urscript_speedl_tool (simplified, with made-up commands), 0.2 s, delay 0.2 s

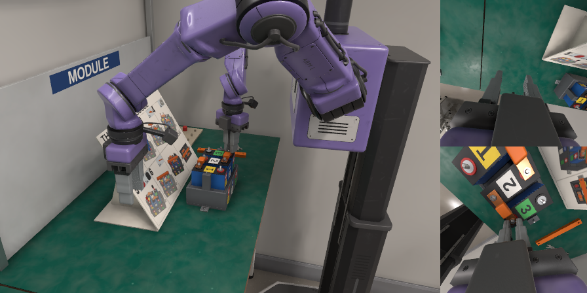R 49 500 1024, 0 100 0, -77 0 63, 13. L -177 422 640, 0 100 0, 18 0 98, 46. Base. Camera 1435, 1 44 90, 100 -3 0

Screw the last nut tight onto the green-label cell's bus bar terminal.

right: speedl(in_tool([0.002, 0.022, 0.000, -0.02, -0.02, -2.09]), a=5)
right: rq_move(218)
left: speedl(in_tool([0.000, 0.000, 0.000, 0.00, 0.00, 0.00]), a=5)
left: rq_move(131)
set_base([0.000, 0.000, 0.00])
